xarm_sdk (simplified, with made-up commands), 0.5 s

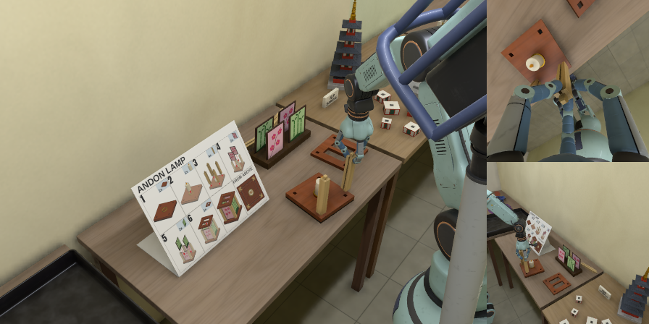R 396 -267 188, -1 -6 -100, -94 -33 3, 24, tips 0 -19 146, 18 10 146, -18 11 147. Base. Camera -118 803 1104, 52 -57 -63, -75 -66 -2
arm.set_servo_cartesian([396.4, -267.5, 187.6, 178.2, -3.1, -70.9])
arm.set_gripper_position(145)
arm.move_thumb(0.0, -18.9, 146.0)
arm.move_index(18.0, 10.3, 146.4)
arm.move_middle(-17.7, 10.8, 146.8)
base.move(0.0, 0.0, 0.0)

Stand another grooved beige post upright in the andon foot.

arm.set_servo_cartesian([396.7, -268.1, 182.6, 177.3, -1.8, -70.8])
arm.set_gripper_position(59)
arm.move_thumb(0.0, -14.9, 144.5)
arm.move_index(19.2, 11.0, 146.9)
arm.move_middle(-14.3, 5.7, 145.0)
base.move(0.2, 0.2, 0.0)
